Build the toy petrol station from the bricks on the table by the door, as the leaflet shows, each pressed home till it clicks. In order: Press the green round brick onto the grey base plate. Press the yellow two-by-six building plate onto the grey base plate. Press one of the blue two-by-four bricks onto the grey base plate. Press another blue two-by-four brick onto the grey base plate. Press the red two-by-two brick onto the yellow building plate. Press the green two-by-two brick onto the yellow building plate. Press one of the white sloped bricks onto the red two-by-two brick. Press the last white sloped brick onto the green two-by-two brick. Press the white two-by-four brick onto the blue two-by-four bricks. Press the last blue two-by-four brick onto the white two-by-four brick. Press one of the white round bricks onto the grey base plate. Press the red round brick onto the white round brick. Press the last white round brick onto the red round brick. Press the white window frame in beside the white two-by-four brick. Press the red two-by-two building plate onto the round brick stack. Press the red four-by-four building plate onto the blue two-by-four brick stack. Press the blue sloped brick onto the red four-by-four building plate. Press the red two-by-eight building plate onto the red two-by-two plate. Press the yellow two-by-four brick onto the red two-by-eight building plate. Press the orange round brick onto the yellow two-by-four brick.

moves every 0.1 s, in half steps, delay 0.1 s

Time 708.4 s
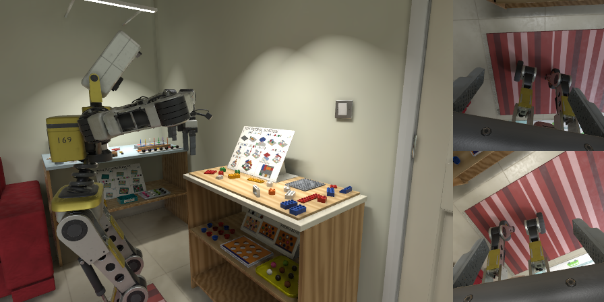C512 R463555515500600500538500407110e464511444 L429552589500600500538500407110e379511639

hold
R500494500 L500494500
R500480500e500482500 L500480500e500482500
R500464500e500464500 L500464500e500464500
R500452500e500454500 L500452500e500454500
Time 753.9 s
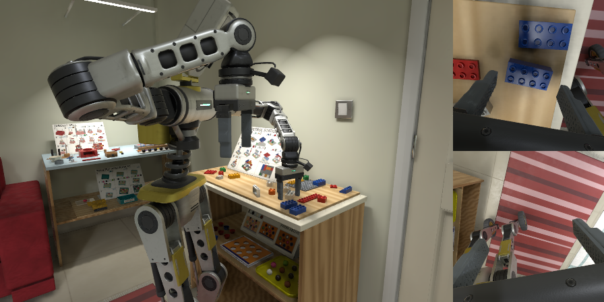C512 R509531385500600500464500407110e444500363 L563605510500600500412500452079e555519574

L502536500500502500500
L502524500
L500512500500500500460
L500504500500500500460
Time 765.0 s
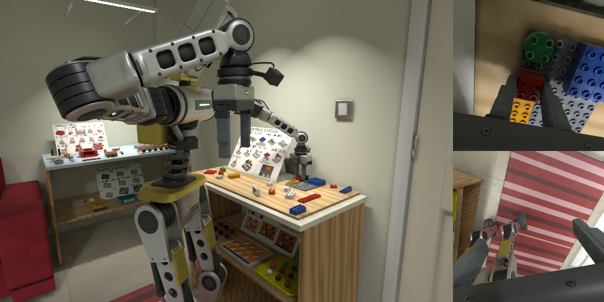C512 R508531385500600500464500407110e444500363 L595608592500600500560500420031e535515599

L500510500
L500502500500500502510
L500500500
hold
hold
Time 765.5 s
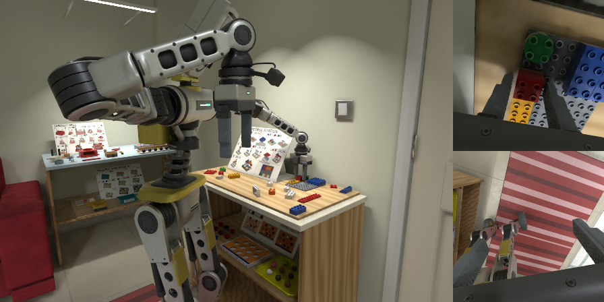C512 R509531385500600500464500407110e444500363 L595608592499600500560500420041e535515599

L500496500
L500480500
L496462498
L476446489500506500500
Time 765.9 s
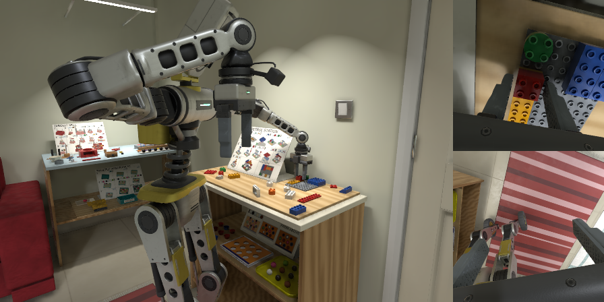C512 R509531385500600500464500407110e444500363 L595605592499600500560501420041e533513601

L453442477500510500500
L426452469500512500500
L407468465500514500506
L396478470500516500500
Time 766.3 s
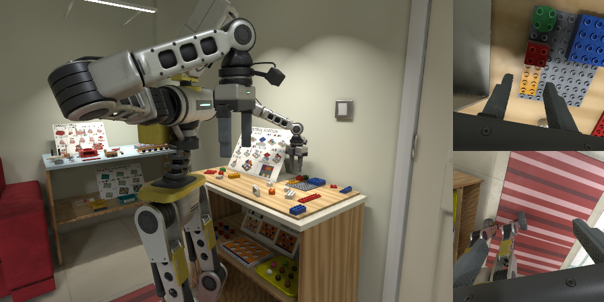C512 R509531385500600500464500407110e444500363 L583594587499600500554500416042e519510609

L391484483498516500500e407494529
L392492509498516500500e400496526
L398496536500516502500e393496519
L411498561500514502500e395490513
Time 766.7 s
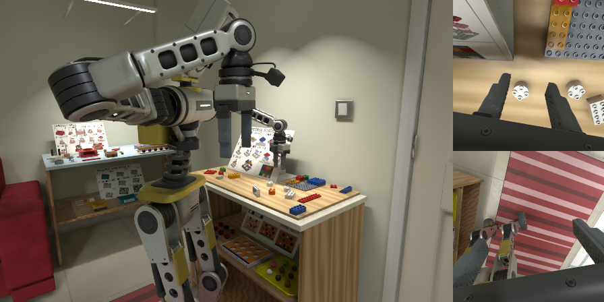C512 R509531385500600500464500407110e444501363 L561591586500600500543500410047e497508615

L422500576498514500500e403490502
L437504582498514500500e419490498
L449510581500514502500
L465514563500510500500
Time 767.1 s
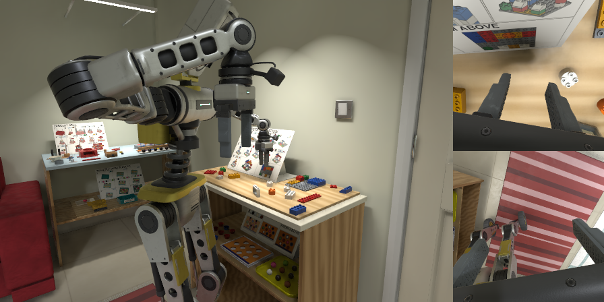C512 R508531385500600500464500407110e444499363 L545591603500600499534499406047e480506615

L477518541500506500500
L490510521
L497504506
L500500500502500500500
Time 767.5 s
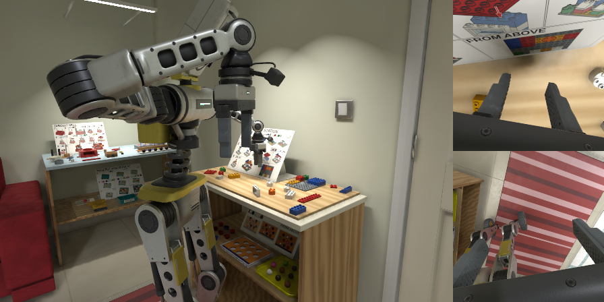C512 R509531385500600500464500407110e444500363 L541594610500600499530499404047e477506615

L500500500
hold
B499500501
B490500509
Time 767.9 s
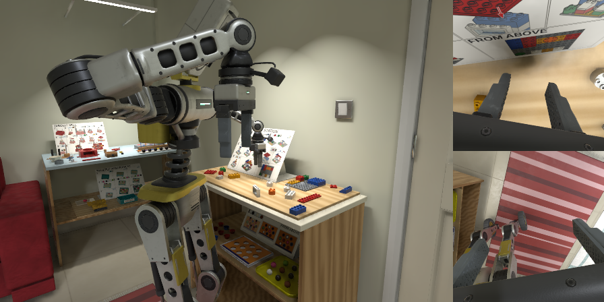C512 R509531385500600500464500407110e444500363 L541594610500600500530500404047e477506615

B475499524
R496498502 L494500503 B460499538
B452498546
R498498502 B452498545
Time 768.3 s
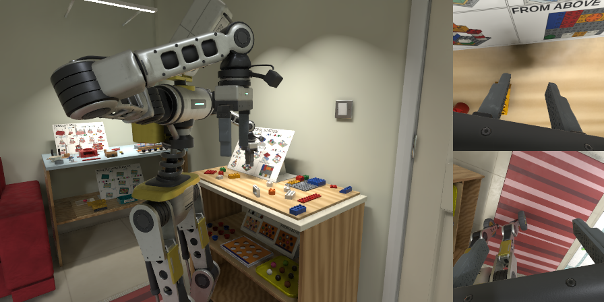C512 R506531393500600500471500404110e443500367 L520594621500600500537500407047e451506621

B461499537
B476500523
hold
R504504498 L508500497
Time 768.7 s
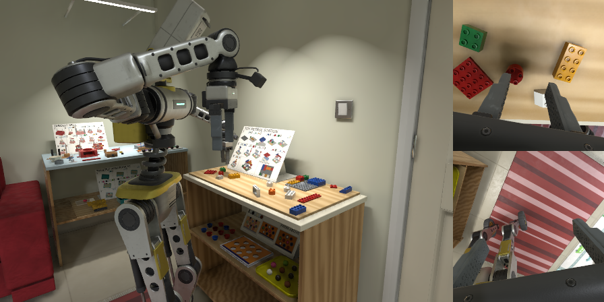C512 R501530404500600500480500402110e442499371 L494594631501600500546500411047e430506624

L506500497
hold
hold
hold
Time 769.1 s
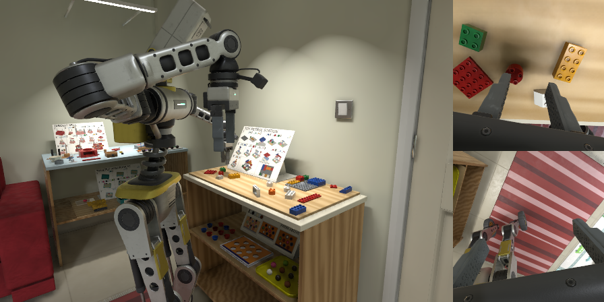C512 R502531403500600500480500402110e442500370 L496594630500600500545500411047e432506624

hold
hold
hold
L498500516500502500500
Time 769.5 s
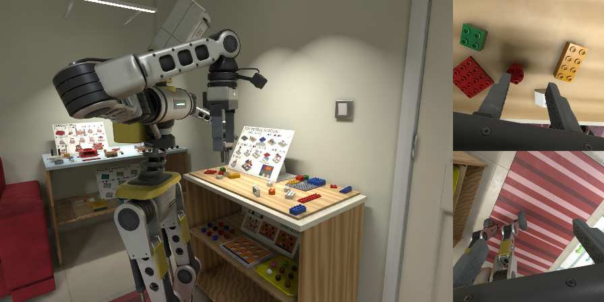C512 R502531403500600500480500402110e442500370 L495594630500600500546500411047e432506624

L494500535500506500500
L489502556500510500500
L486504570500512500500
L483512581500514500500e506512503
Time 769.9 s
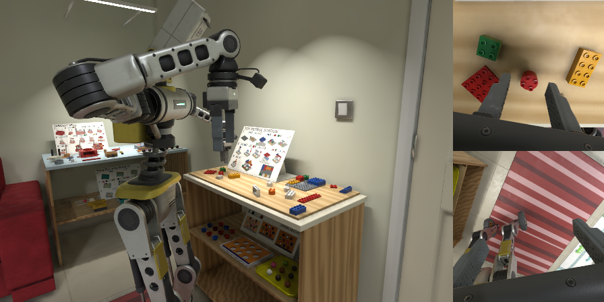C512 R502531403500600500480500402110e442500370 L494594639500600500541500409047e432506624

Re500500500 L485522580500516500500e515518504
L487534562500514500500
L493540539502510500500
L496534517502506500500
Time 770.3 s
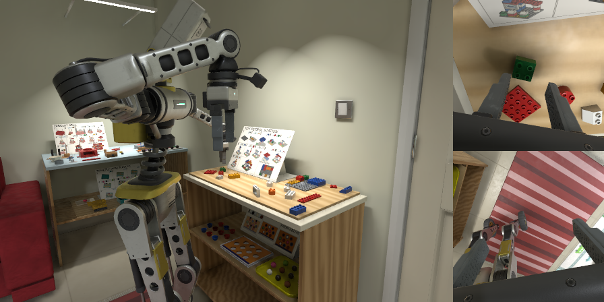C512 R502531403500600500480500402110e442500370 L491601654500600500531500405047e436509625

L500520504
L500508500
hold
hold
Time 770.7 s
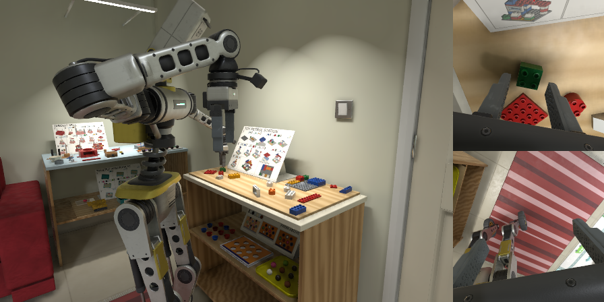C512 R502531403500600500480500402110e442500370 L491604655500600500530500404047e437510625

L502510500
L502520500
L502528500
L500530500
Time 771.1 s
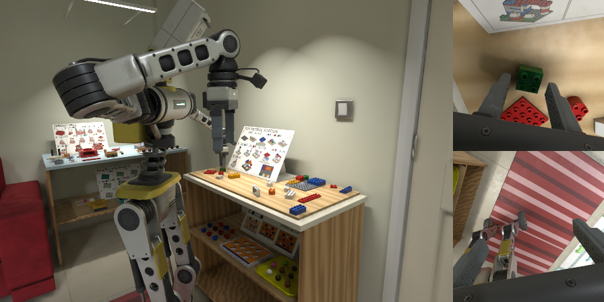C512 R502531403500600500480500402110e442500370 L491607655500600500530500405047e439511626

L500524500
L500514500500500500460
L500506500500500500460
L500502500500500500460
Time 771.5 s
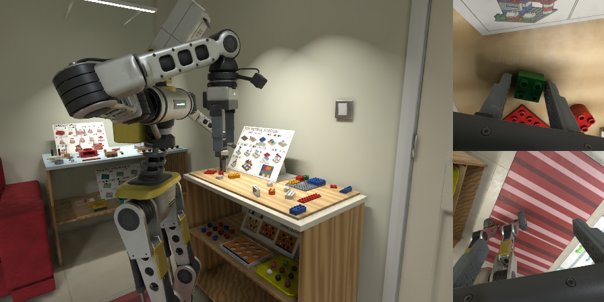C512 R502531403500600500480500402110e442500370 L491611655500600500530500404030e441512626

L500500500500500500490
L500496498500500500490
L502478496500500500490
L505460489500498500500
